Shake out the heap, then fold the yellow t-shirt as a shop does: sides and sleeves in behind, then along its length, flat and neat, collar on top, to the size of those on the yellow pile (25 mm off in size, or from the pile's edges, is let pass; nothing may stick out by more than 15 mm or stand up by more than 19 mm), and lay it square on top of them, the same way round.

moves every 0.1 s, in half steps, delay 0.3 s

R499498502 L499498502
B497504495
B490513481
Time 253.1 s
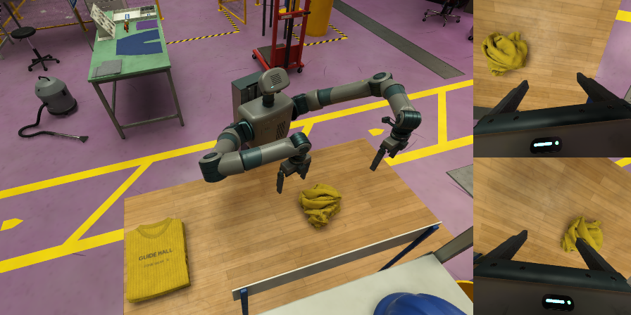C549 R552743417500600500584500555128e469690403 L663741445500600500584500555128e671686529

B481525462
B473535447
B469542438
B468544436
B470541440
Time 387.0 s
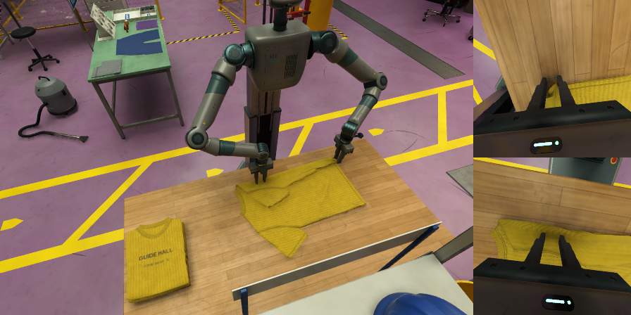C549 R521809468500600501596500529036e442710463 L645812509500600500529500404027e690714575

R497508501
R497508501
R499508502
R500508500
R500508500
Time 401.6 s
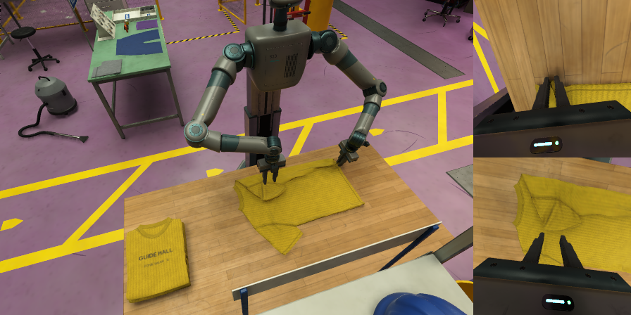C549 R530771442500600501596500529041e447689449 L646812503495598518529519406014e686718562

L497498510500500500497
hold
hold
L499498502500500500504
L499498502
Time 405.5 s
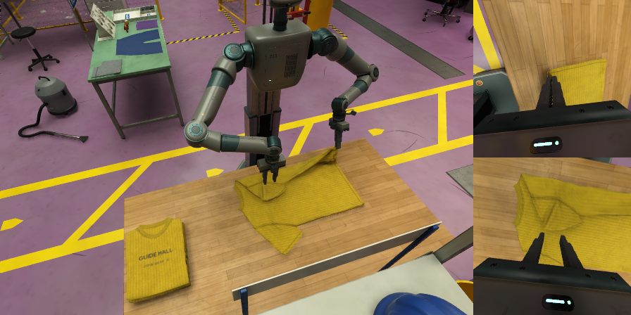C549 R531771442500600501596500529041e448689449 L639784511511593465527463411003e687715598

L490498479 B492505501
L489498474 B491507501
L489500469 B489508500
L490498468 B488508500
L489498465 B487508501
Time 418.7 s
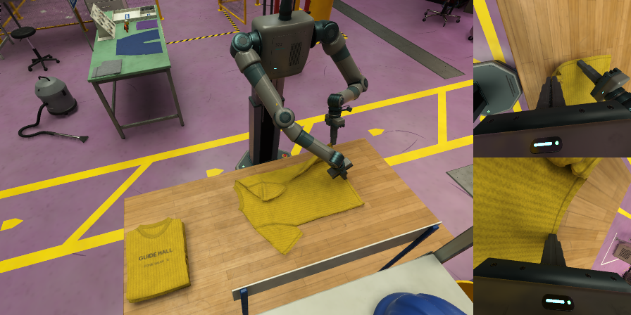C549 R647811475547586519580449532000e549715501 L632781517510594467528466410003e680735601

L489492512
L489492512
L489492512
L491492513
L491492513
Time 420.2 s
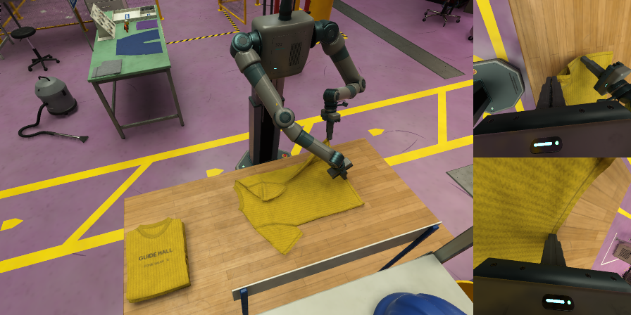C549 R647811475547586519580449532000e549715501 L627777524510594467528466410003e677737603

L489492512
L488492514
L488492514
L488490514
L489490512
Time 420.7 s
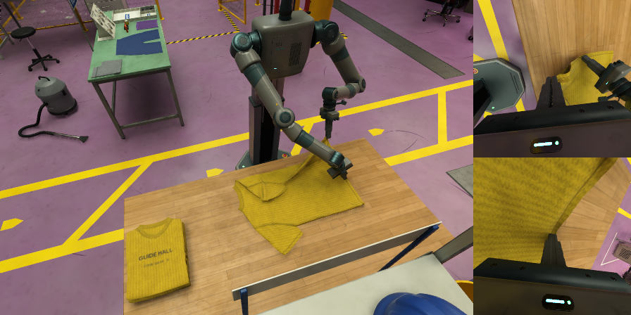C549 R647811475547586519580449532000e549715501 L626776526510594467528466410003e677737604

L490492511
hold
R495504502
hold
L496496503
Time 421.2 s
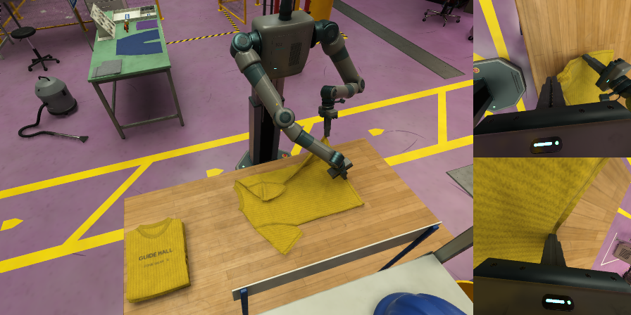C549 R647811475547586519580449532000e550715501 L624775528510594467528466410003e676738604

hold
hold
hold
R495506502
hold
R495508502
R495510502
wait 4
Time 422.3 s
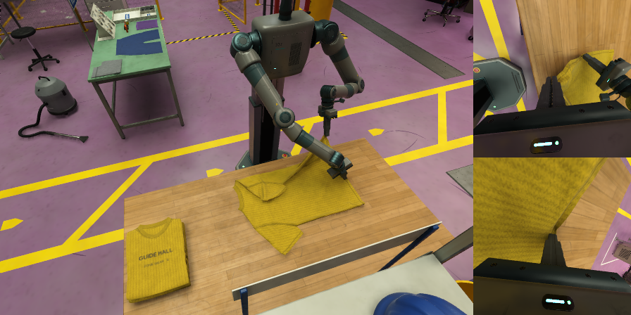C549 R647811475547586519580449532000e550715502 L624775528511594467528466410003e676738604

L497498501502500501500
L498496504504500502500
L497494505507500504500
L495490509512502504500
L494490511513502505500
L494488511515502506500
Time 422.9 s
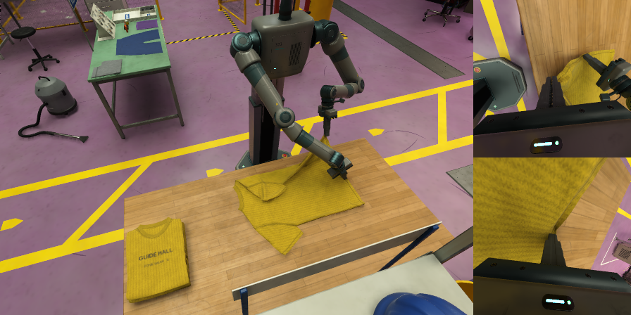C549 R647811475547586520580449532000e550715502 L624775528510594468528466410003e676738604

L494488511515500506500
L496488512515500506500
L496488512515500506500
L495488513516500504500
L495488513515502506500e502494474
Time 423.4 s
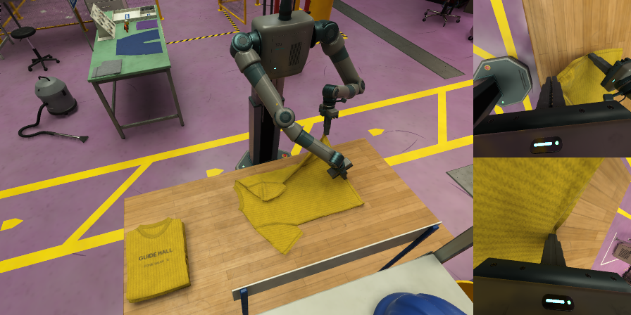C549 R647811475547586520580449532000e550715502 L623773530508597475528474408003e676738601

L494488511513502505500e509490473
L495490509510502503504e514486478
Le510490485
hold
L497496505504500502500
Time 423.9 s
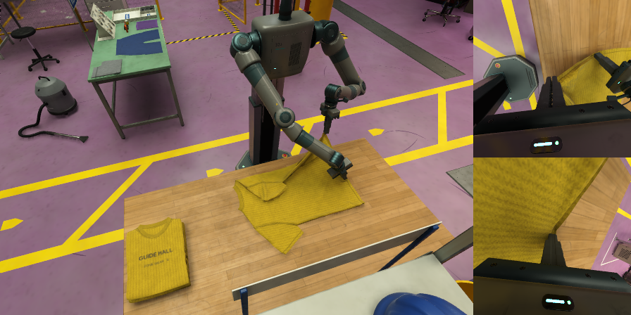C549 R647811475547586520580449532000e550715502 L623772531505599484529483406003e676738597

hold
hold
hold
hold
hold
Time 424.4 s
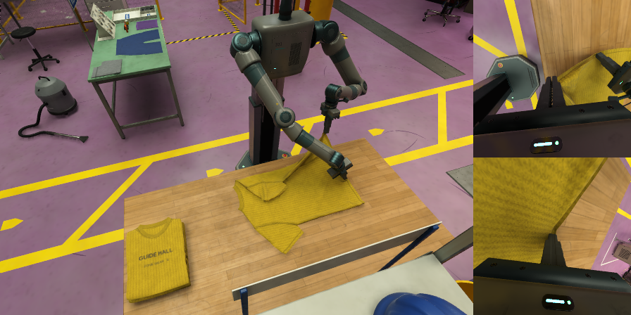C549 R647811475547586520580449532000e550715502 L623771532504599486529486405003e677737595

L500504500499502502500
L504514497497502501500
L509528491496502500500
L514538487494502499500
L517544484494500499500
L520548483492500498500
L521550482492500498500
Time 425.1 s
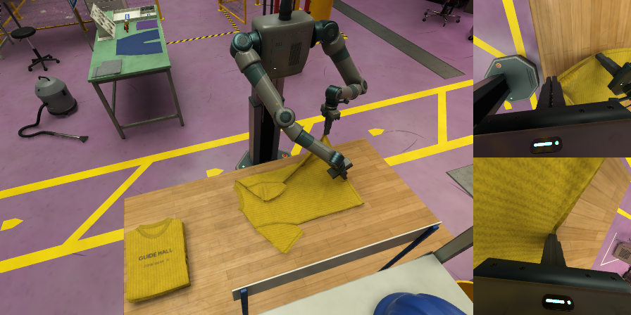C549 R647811475547586520580449532000e550715502 L624774531504599485529484406003e678736597

L524550481492502498500
L524550481492500498500
L522550480492500498500e510494519
L519542481493500496500
L515534485493500496500
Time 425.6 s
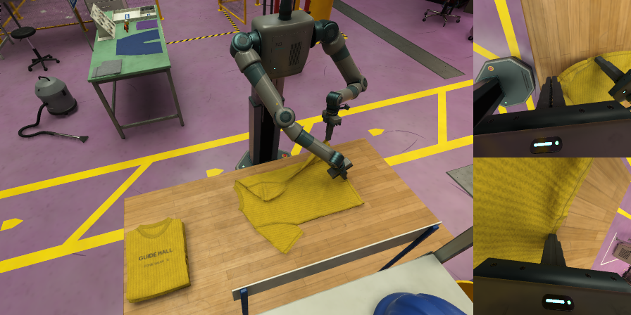C549 R647811475547586519580449532000e550715502 L628783528505598480528480406003e679735602

L509520491
hold
hold
hold
hold
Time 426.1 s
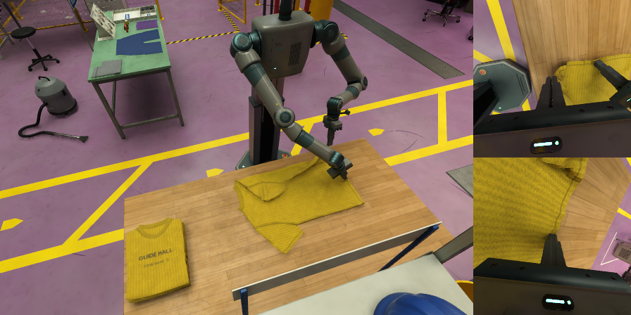C549 R647811475547586519580449532000e550715502 L632790525507597476528475407003e680735605

hold
hold
L499500497
hold
hold
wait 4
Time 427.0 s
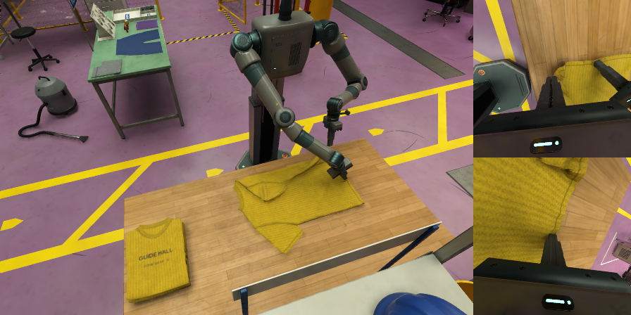C549 R647811475547586519580449532000e550715502 L632791524507597476528475407003e680735605

R487498500 L501500498
R479484496 L503500495
R470462493498500504500 L507502490
R460440490498500504520 L508502489498500499500
R446432487498502504500 L509502487500500500500
R433438486497504505500 L509502487
R423448483497504510500 L509502487504500502500
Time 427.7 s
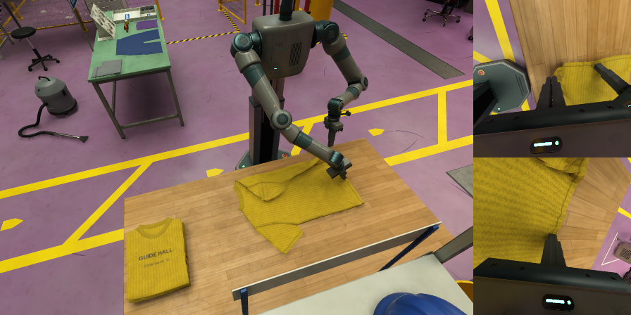C549 R645808474546587519580450533000e545716499 L633792523507597476528475407003e680735605

R418458480496506512500 L509502487
R414464478496506512500 L508502484506500501500
R413466477495506513500 L508502484506500501500
R413466477497506514500 L507502486506500501500
R411464476497506514520 L506502488506500501500
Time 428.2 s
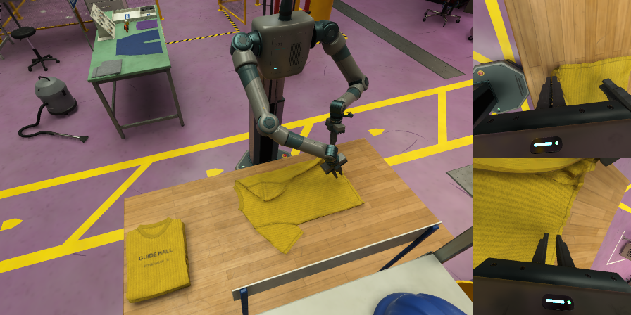C549 R632798470542589515584455531020e528713487 L635792520506597477528476407003e681734604

R411466476497506514500 L506500488507500504500
R410468478495506513500 L507502486508500502500
R410474478495504513500 L506504485508500502500
R409480480496502512500 L507508483510500503500
R405484482498502512500 L507510483510500503500
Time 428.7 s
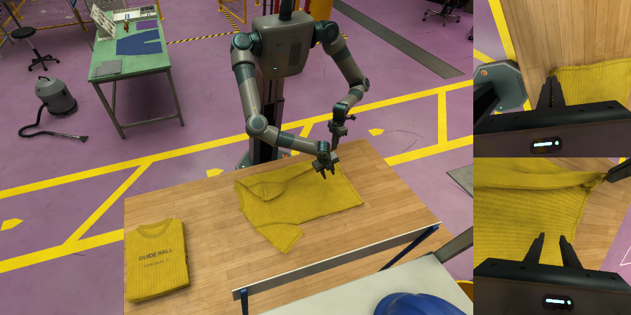C549 R615792465534593511589464529040e514707480 L637793517505598482529481406003e681734600

R404486481498500512500 L507512483510500503500
R404488481497500514500 L507514483510500503500
R404490481495500513500 L507512483510500503500
R405488482495500513500 L507512483510500503500
R405488482495500513500 L507512483512500504500
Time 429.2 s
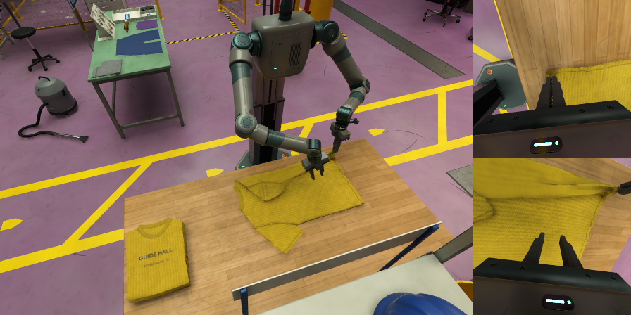C549 R598788461527596508592472528040e501702476 L638795514503599488529488405003e680734595

R405486482497500514500 L507512483512500504500
R405488484497500514500 L507512483512500504500
R405490482497500514500 L506514485510500503500
R405492484496500512500 L506514485510500503500
R405494482496500512500 L505518487512500504500
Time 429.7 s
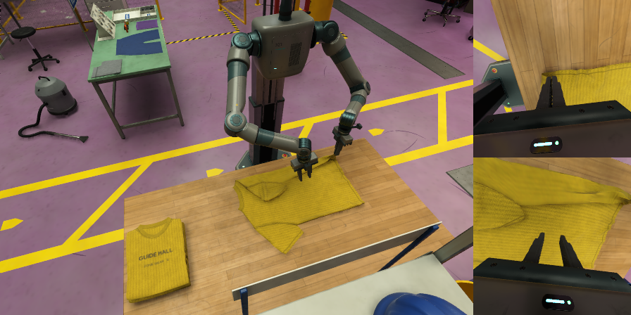C549 R581786458519598505594480529040e489698474 L640798510501600495529495404003e679734589

R405496482496500512500 L506520489512500504500
R405496484497500510500 L506520489512500504500
R405498484499500511500 L503520490512500504500
R405498484499500511500 L503520490512500502500
R406500485497500510500 L503520490512500502500
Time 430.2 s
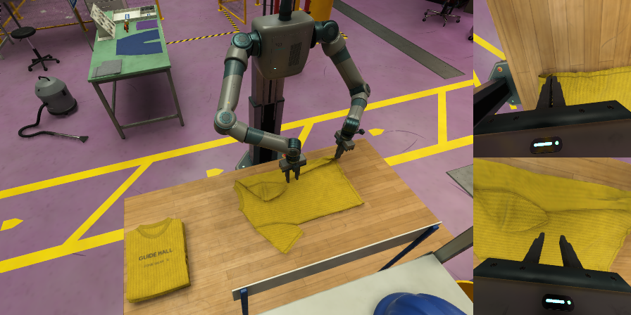C549 R561785453510599502595490529040e477694474 L641802507498600503529504404003e677734583

R406498485496500512500 L506518489512500504500
R407498483496500512500 L505518491512500504500
R420498485497500510500 L504516493510500503500
R436498489 L503514495508500502500
R460498495
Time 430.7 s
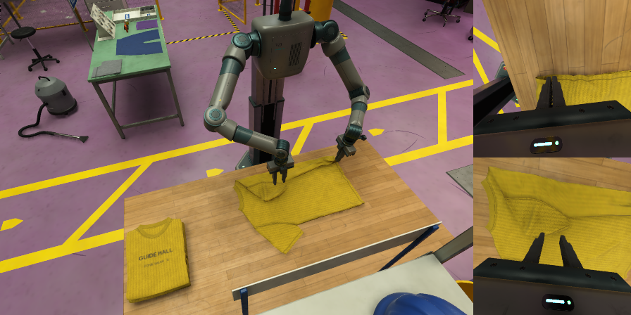C549 R543785450503600501596497529040e465691476 L642806505496599512529513405003e674735578

R479498498499500502500
hold
R499498502499500502500
hold
hold
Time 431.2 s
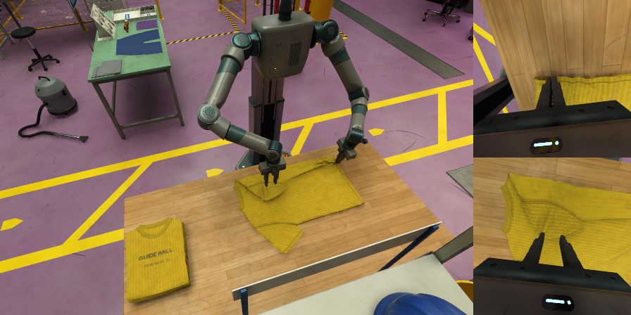C549 R533785448500600500596500529040e458688477 L643808504495599516528517406003e673735574

hold
hold
L501498503
R501498503
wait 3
L504502493492500498500
L506504480483500493500
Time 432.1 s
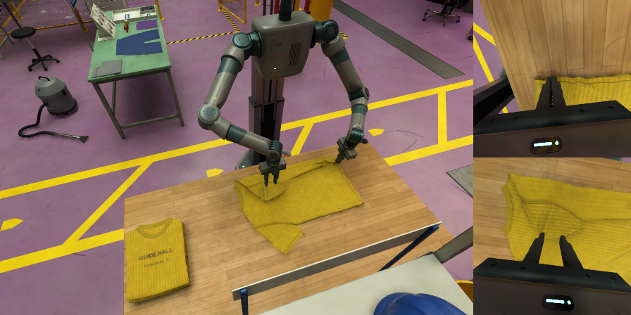C549 R533785448499600499596501529040e459688477 L643808504495599516528517406003e673735574

L509508471475500492500
L509508469473500491500
L508504477479500493500
hold
hold
hold
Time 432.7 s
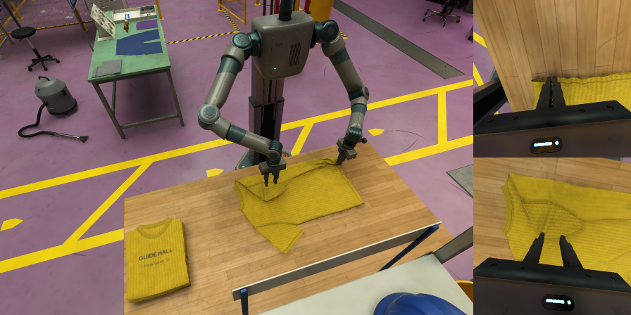C549 R533785448499600499596501529040e459688477 L644809500498600506529507405003e673735576

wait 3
L499500502
L499502502
L500504500
L500506500498498499500
L500506500
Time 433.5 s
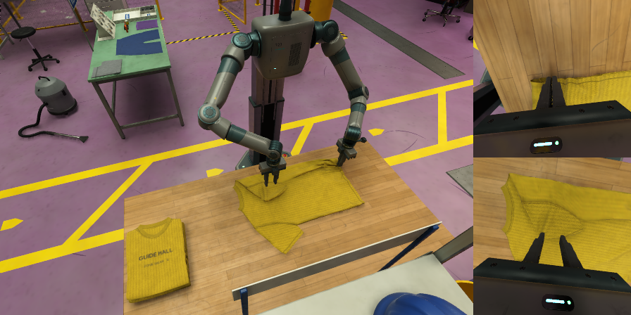C549 R533785448499600499596501529040e459688477 L645809498500600501529501404003e674735578

L500506500
L500506500
L500508500
L499498502
hold
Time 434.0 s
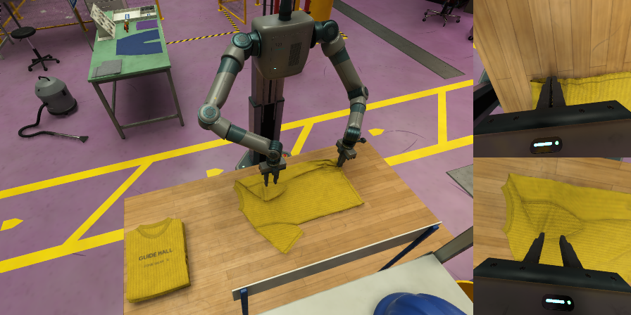C549 R533785448499600499596501529040e459688477 L644811498500600500530500405003e673736578

hold
hold
hold
hold
L501496498500500500510
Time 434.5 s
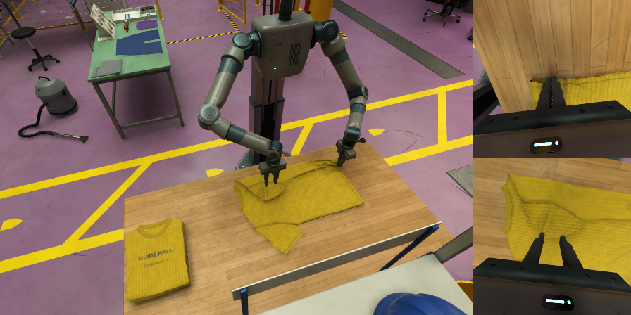C549 R533785448499600500596501529040e459688477 L644811498500600500530500405003e673736578

L503496495500500500517
L505496491
L506496489500500500508
L504498488
L503498490
L502498492
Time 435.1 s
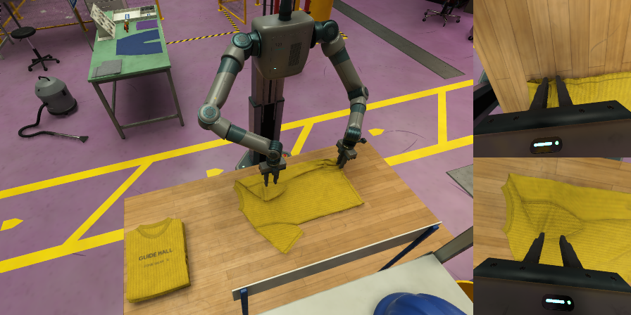C549 R533785448499600499596501529040e459688477 L645810497500600500530500405020e673736577

hold
hold
hold
L499498502
hold
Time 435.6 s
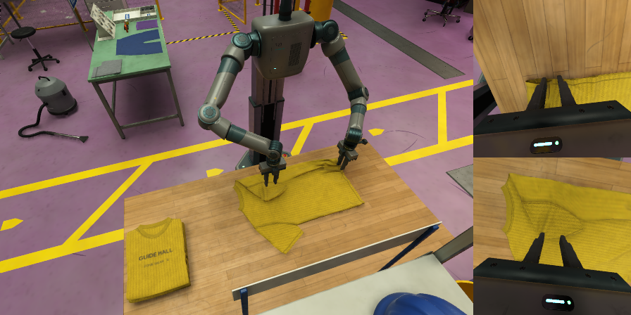C549 R533785448499600499596501529040e459688477 L645810495500600500530500405028e673735576

hold
L500486500498500499506
L501474498497502501512
L505454491
L506440485
L508432475
L510430467
L511432461
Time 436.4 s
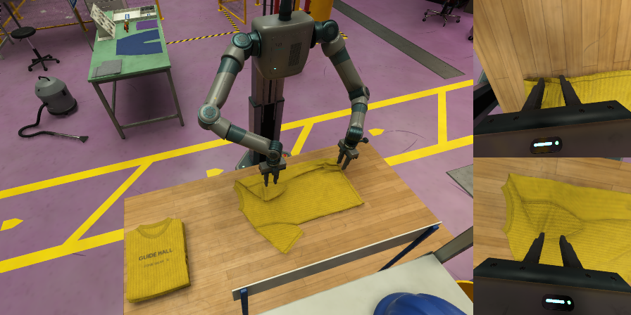C549 R533785448499600499596501529040e459688477 L646806494500600499529499404040e674734576

L511432458
L509432457
L508434459
L507442465
L506454471
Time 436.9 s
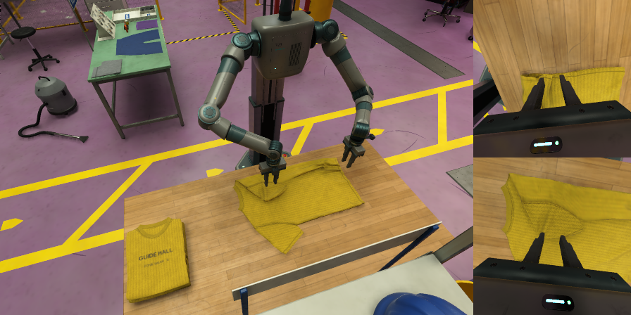C549 R533785448499600499596501529040e459688477 L648793487500600499529499404040e676730570

L504470484
L502482492
hold
hold
hold
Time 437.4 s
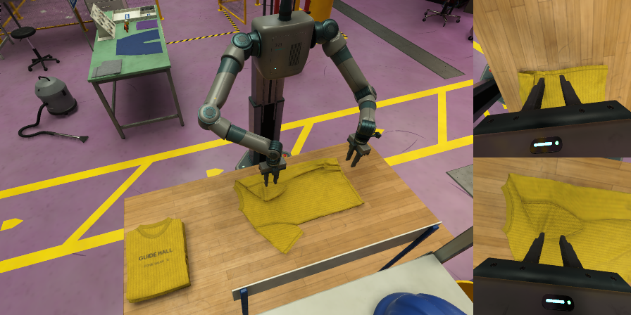C549 R533785448499600499596501529040e459688477 L649784481500600499529499404040e676726562

L497504510503500499495
L493514521506500501500
L486526536512500504500e502500501
L482534547516500504495e508494502
L480538555518500505500e505496503
L478542559520500506495e497504505
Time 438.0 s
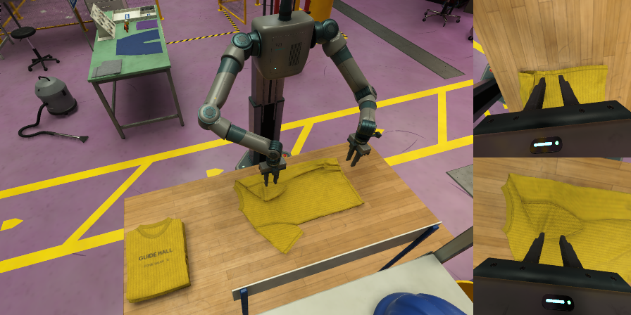C549 R533785448499600499596501529040e459688477 L649784482500600500529500404035e676726562

L478544556518498505500
L480548551516498504497
L485554537512500504500
L491560522
L494556511
